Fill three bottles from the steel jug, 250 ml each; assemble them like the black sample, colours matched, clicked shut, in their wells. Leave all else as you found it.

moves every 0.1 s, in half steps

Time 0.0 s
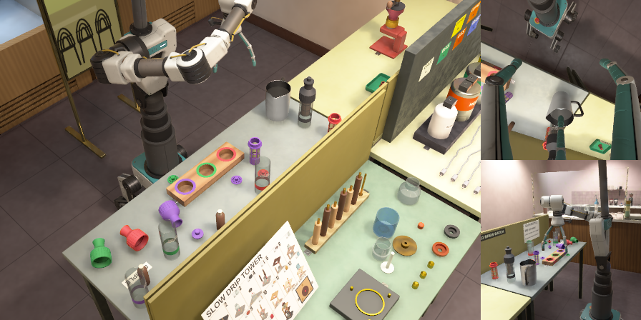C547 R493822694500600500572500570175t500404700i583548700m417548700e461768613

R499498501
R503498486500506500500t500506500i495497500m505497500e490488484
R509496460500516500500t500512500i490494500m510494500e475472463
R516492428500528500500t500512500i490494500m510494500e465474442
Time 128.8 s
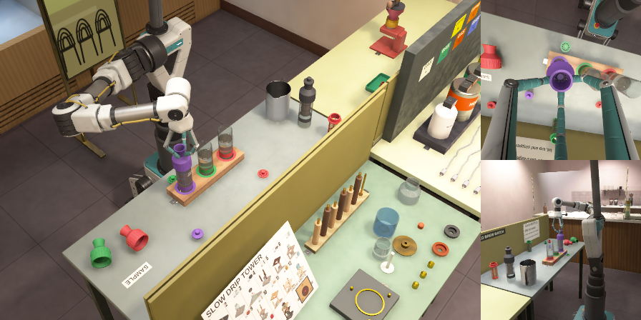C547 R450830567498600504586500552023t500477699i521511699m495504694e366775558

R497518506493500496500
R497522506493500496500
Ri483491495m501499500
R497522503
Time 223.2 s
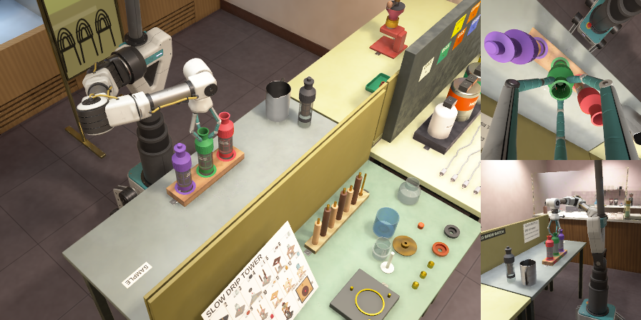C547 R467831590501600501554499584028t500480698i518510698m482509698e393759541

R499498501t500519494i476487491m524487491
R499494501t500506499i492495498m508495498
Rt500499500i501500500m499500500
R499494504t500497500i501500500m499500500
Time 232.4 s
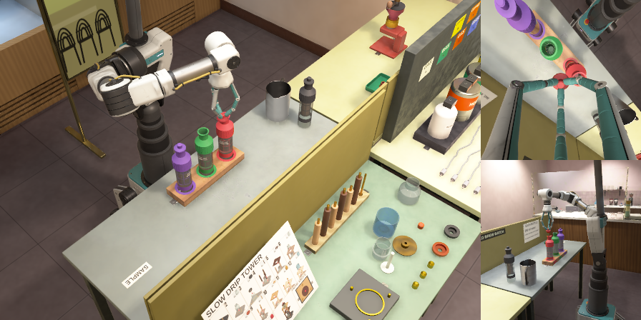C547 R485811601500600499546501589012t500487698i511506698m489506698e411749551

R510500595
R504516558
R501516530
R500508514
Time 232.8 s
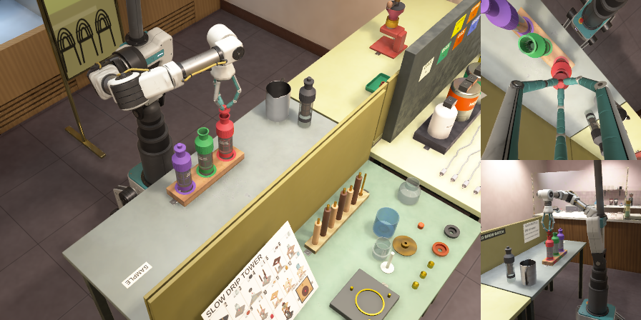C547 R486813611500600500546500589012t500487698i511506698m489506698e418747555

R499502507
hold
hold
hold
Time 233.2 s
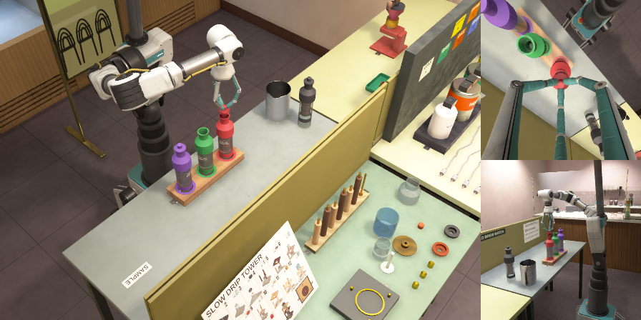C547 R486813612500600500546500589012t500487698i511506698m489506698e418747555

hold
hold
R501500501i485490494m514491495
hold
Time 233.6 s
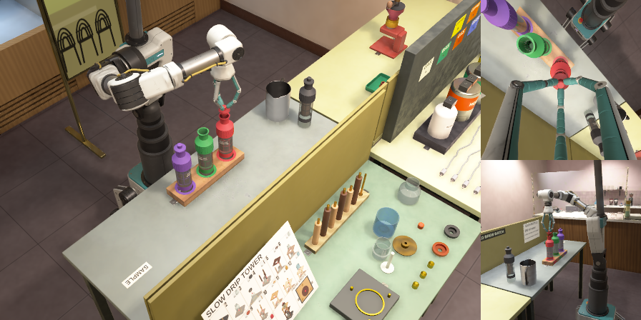C547 R486813611500600500546500589012t500487698i511506698m489506698e418747555

hold
hold
hold
R499508504
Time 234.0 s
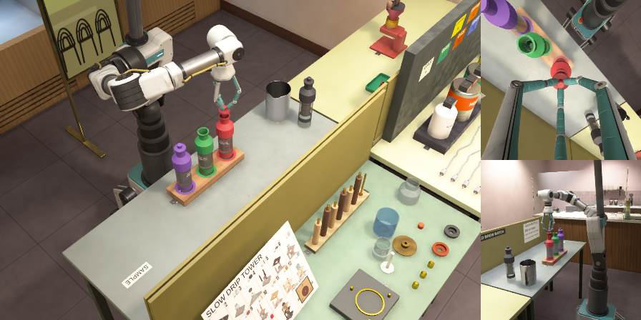C547 R486813611500600500546500589012t500487698i511506699m489506699e418747555

R497520503
R497528503
R497528503
R499520504
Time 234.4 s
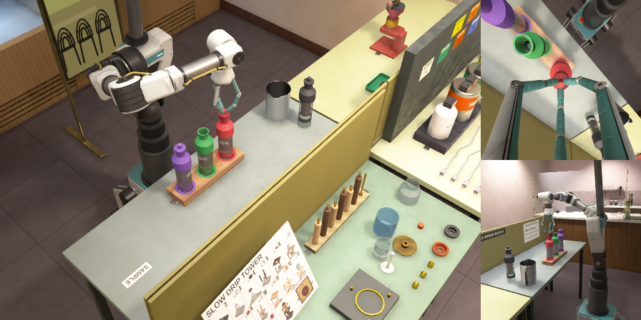C547 R486818611500600500546500589012t500487698i511506699m489506699e418749554

R499514504
R500510503
R500512503
R500514503
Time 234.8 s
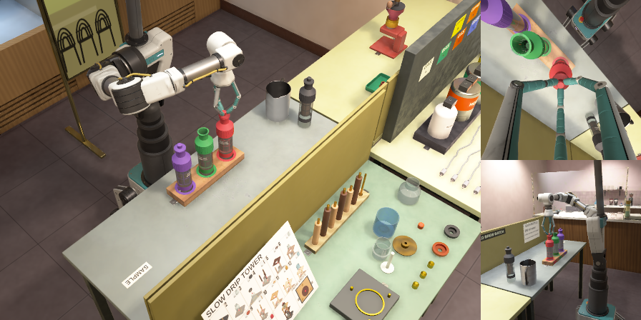C547 R486820611500600500546500589012t500487698i511506698m489506699e418750554

R500518503m515492494
R500524503
R499528501
R499528501499500501500i485492494
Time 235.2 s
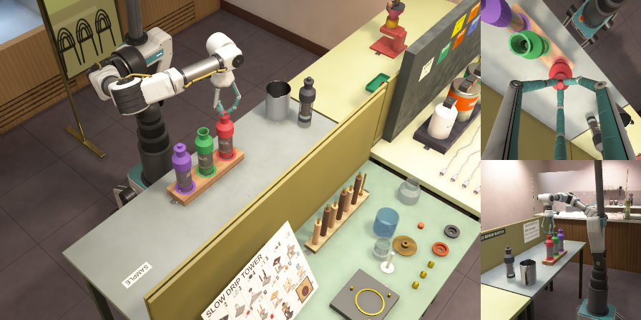C547 R486820612501600500546500589012t500487698i510506698m489505698e419751554

hold
hold
hold
R500510503t500519494i476486490m525487490
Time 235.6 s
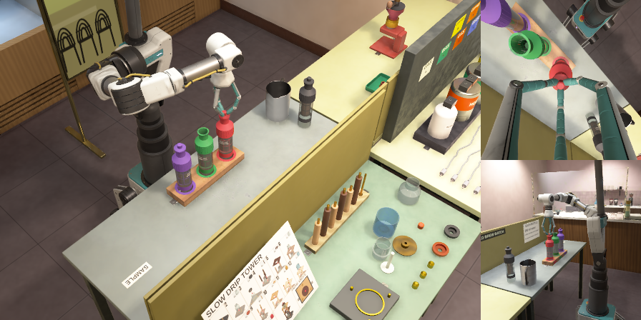C547 R486821611501600500546500589012t500487697i510506697m489506697e419751554

R500500503t500518493i477487490m523487490e496494501
R500496503t500506498i492495497m508495497
Rt500499500i501500500m499500500
R500496503t500498500i501500500m499501500
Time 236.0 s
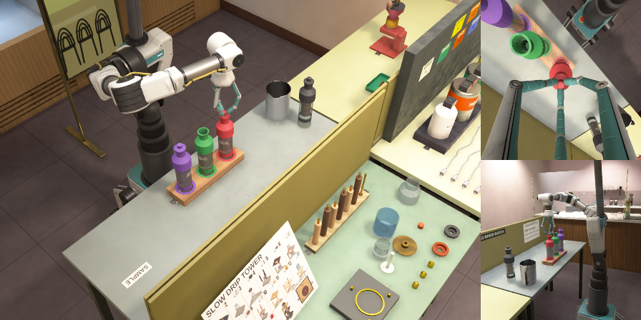C547 R486820611500600500546500589015t500486697i512507698m488506698e418749554

R499492501t500498500i501501500m498501500
R497468494t500498500i501501500
R494446480t500498500i501501500m498501500
R489450443t500499500i501500499
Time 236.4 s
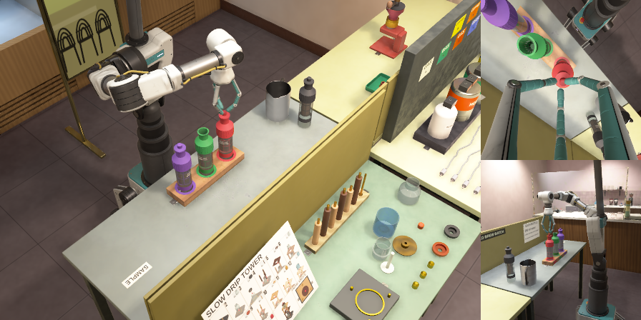C547 R486815609500600500546500589019t500483698i513508698m486508698e417748554

R483476407t500497501i503502501m497502501
R479506377t500496501i504502501m496502501
R478526367t500496501i504502501m496502501
R476536368i503501501m498502501
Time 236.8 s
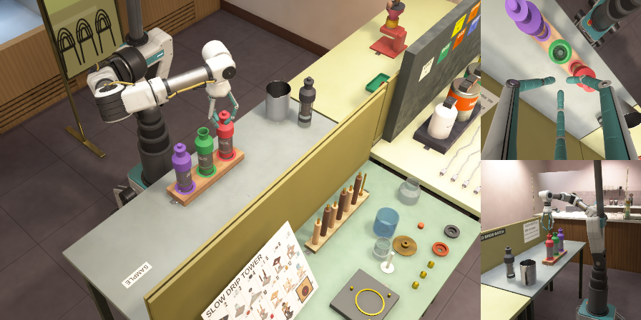C547 R482816588500600500546500589028t500479699i517510699m482510699e406752547

R476542371t500499501m499501501
R478544373t500499501
R478546373
R479546374e445536476
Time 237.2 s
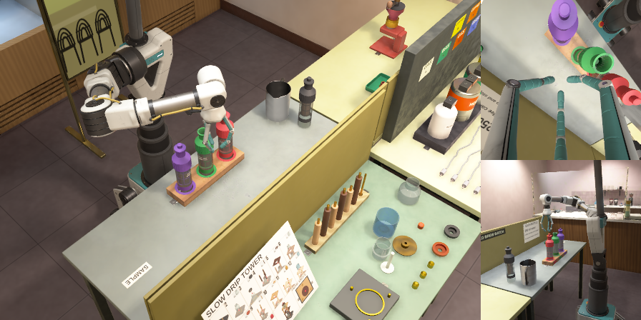C547 R478823566500600500546500589030t500478700i519511699m481511700e395760541

R479548374
R479548374
R479550374
R479550371
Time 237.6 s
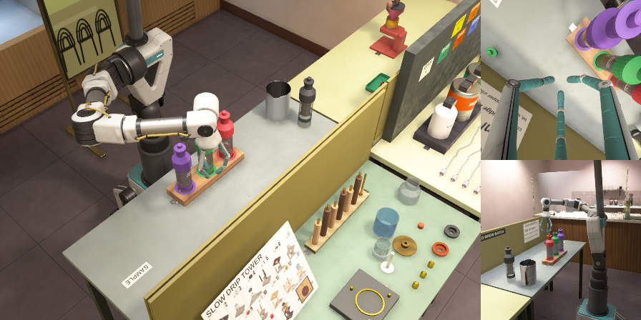C547 R475832544500600500546500589030t500478700i519511699m481511700e387766537

R479550374
R479550374
R478550375
R479550374
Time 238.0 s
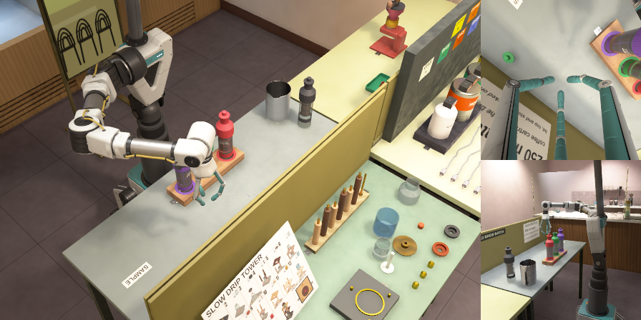C547 R471841521500600500546500589030t500478700i519511699m481511700e383772535

R478552375
R479552374
R478554375e520528497
R479556377
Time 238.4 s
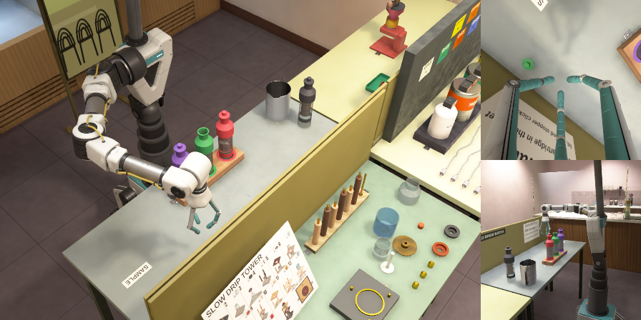C547 R467851499500600501546500589030t500478700i519511699m481511700e385778534

R479558380
R478566384
R479572391
R483570418
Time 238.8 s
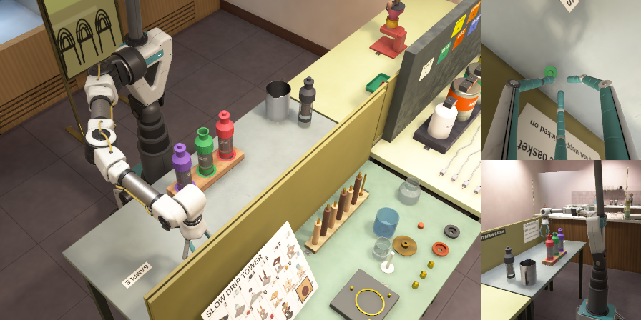C547 R464863479500600501546499589030t500478700i519511699m481511700e392784535

R489560446
R494540475
R497520489
hold
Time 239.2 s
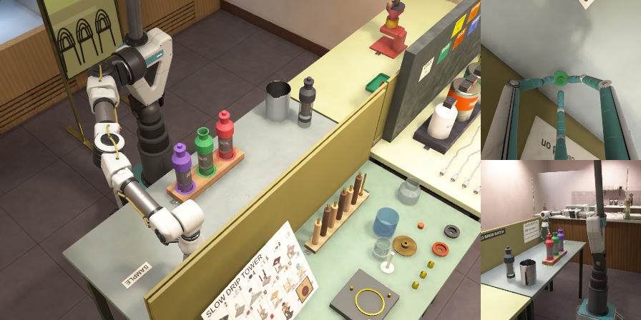C547 R463870473500600500546500589030t500478700i519511699m481511700e397790535

hold
hold
hold
hold
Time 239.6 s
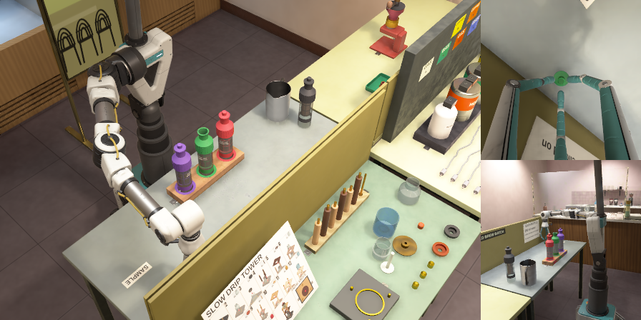C547 R463870473500600500546500589030t500478700i519511699m481511700e397790535

hold
hold
R499496507
hold
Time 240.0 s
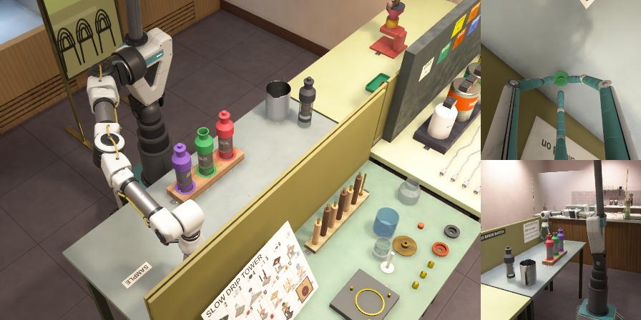C547 R463870473500600500546500589030t500478700i519511699m481511700e397790535

hold
hold
R499512504
R500528506t500503500i498499500m503498500
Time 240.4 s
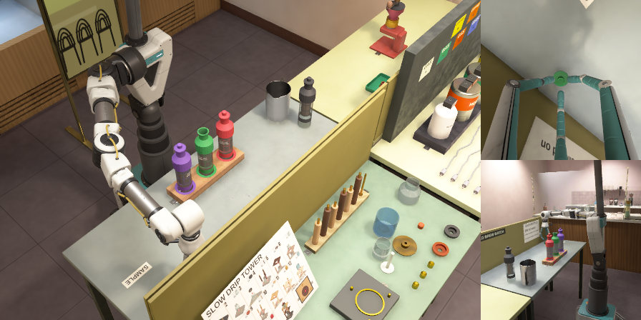C547 R463871473500600500546500589030t500478700i519511699m482511700e397790535

R500538506t500509500i493496500m508496500
R500536506t500512500i490494500m510494500
R500524506t500504499i496498499m505497498
Rt500506497i492496497m509495496
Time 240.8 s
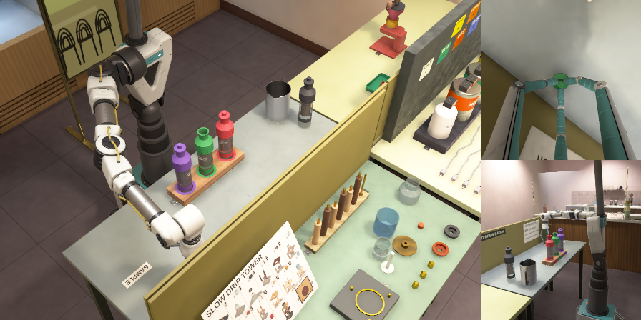C547 R463876474500600499546500589015t500486699i512506699m488507699e397793535

Rt500508497i492496497m510494496
Rt500510497i491495497m511493497
Rt500510497i490494496m512492496
Rt500511497i488494496m514491496
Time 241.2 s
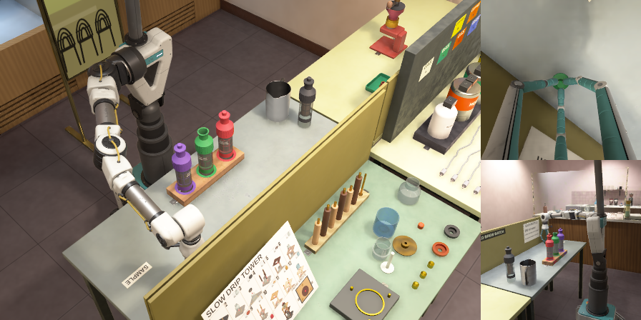C547 R463876474500600499546500589013t500487699i511506698m489507699e397793535

Rt500512496i487493495m515490494
Rt500513496i486492495m516489494
R499492507
R499466513
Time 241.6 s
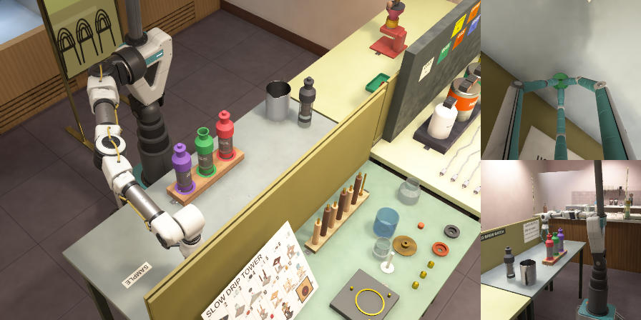C547 R463876474500600500546500589012t500487698i510505699m490506699e397793535

R499438533
R498414564t500508498i491495497m510492496
R497408591t500505499i494497498m506494497
R500412607
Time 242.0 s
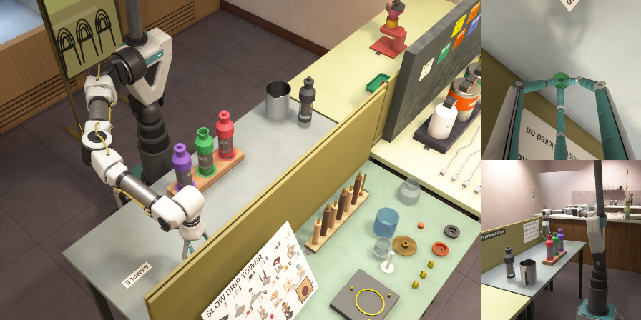C547 R463863484500600499546501589012t500487699i510506699m489506699e389786534

R503418613
R504420617m508495497
R504422617i495496498e465458504
R505422619e472464506
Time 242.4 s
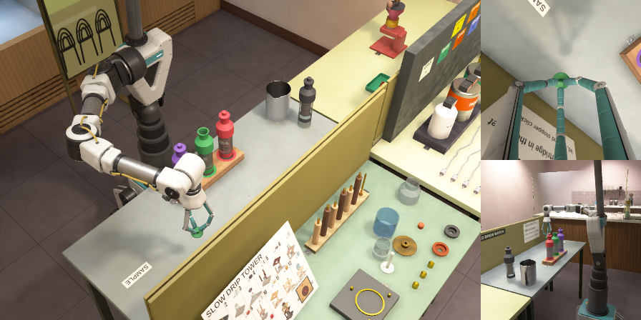C547 R464850503500600499546501589012t500487699i510506699m489506699e380778534

R504424617e477466506
R505424619e486470506
R507426617e492472506
R507424617e499470507
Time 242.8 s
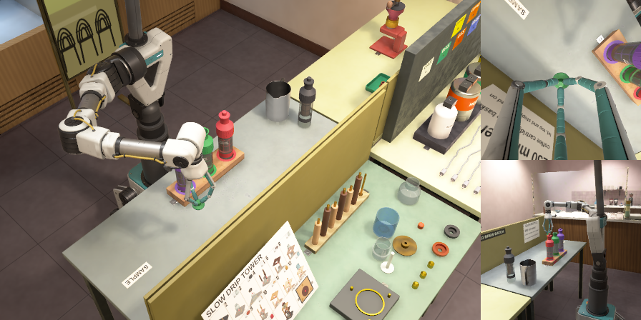C547 R465837523500600499546501589012t500487699i510506699m489506699e376772535

R507426617e503466508
R505428619
R507428620
R507430620
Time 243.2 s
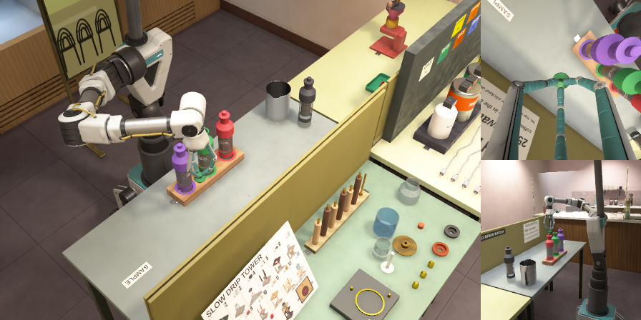C547 R466825543500600499546501589012t500487699i510506699m489506699e378765537

R505432622
R505434624
R504438626
R504444629
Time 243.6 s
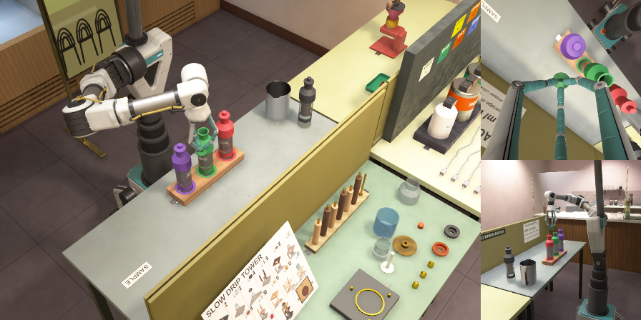C547 R467814564500600499546501589012t500487699i510506699m489506699e383759539

R503454630e534460520
R501466632
R500484619
R498506592
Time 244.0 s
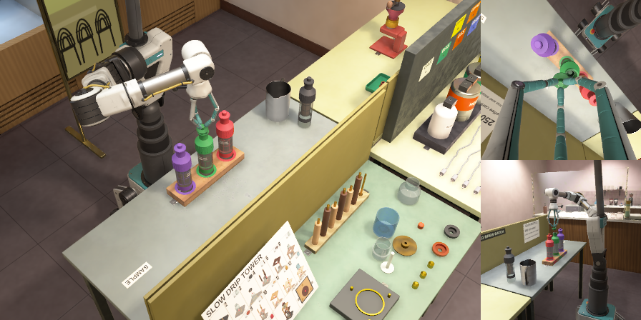C547 R467809585500600499546501589012t500487699i510506699m489506699e390751543

R497516559
R497516531
hold
hold
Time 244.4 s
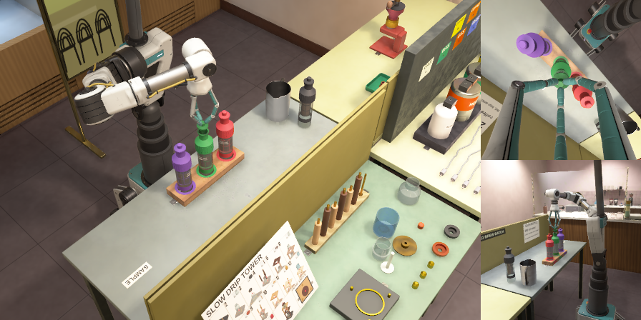C547 R467812590500600499546501589012t500487699i510506699m489506699e393751544

hold
hold
hold
hold
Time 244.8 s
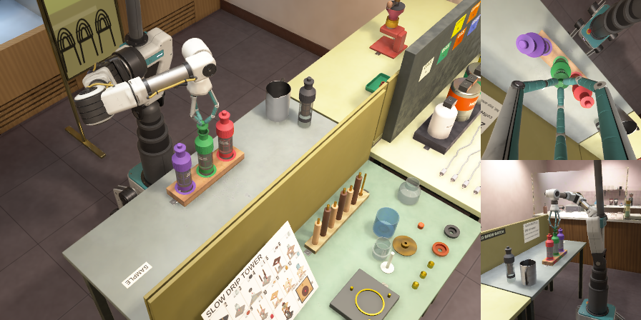C547 R467812590500600500546500589012t500487699i510506699m489506699e392751544

R500500503
hold
hold
hold
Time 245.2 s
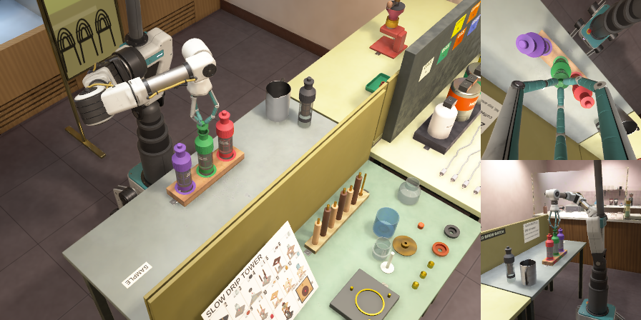C547 R467812590500600500546500589012t500487699i510506699m489506699e392751544

R500510503
R500520503
R500528503
R500528503
